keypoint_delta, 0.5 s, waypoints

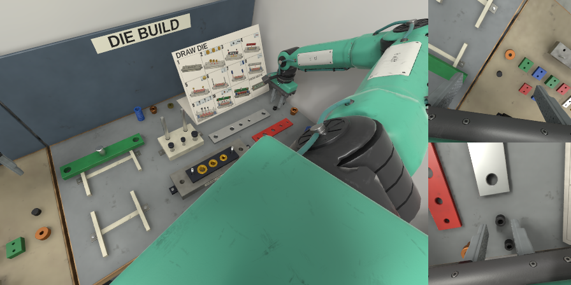R 280 639 708, -1 100 -1, -54 0 84, 36. L -495 432 195, 0 100 0, -57 0 -82, 110. Base. Head -47 53. Camera 685, 0 80 60, 100 0 0

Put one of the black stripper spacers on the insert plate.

R500532500503499500503500500 L500500500 B500500500 E501500
